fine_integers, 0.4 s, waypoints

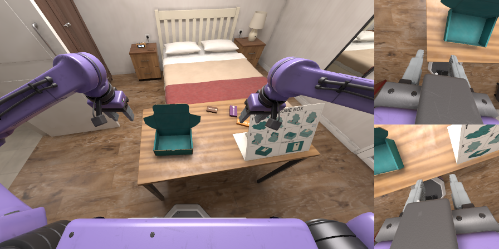R 436 -239 353, 22 0 -97, -1 -100 0, 50. L 442 243 359, 21 0 -98, 0 -100 0, 50. Base. Head 0 52. Camera 125 1 716, 62 0 -79, 0 -100 0
43639,-23909,35336,31212,-115,3536,4963,44179,24292,35889,-31236,-60,-3341,4974,0,0,0,-8,9071

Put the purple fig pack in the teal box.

43549,-24087,35330,31141,-162,3648,4963,44215,24097,35906,-31222,-57,-3335,4974,1,0,-1745,6,9070
